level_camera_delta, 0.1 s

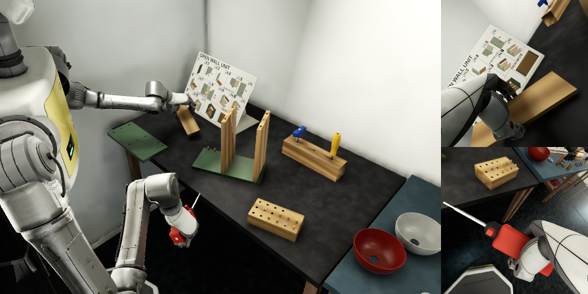R -132 909 707, -36 92 16, 87 39 -30, 0, tips 17 40 129, 23 58 132, 6 49 131, -11 57 130. L -172 907 1433, 5 95 30, -90 17 -40, 58, tips 12 -13 134, 25 -86 136, 7 -87 135, -11 -87 131. Base. Camera 1736, 0 61 79, 100 0 0

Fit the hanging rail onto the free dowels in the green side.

R500499500500500500500t493521493i499486494m500500499r500498499 L514488476514511500485t502460490i498524496m500514497r500505499 B500500500
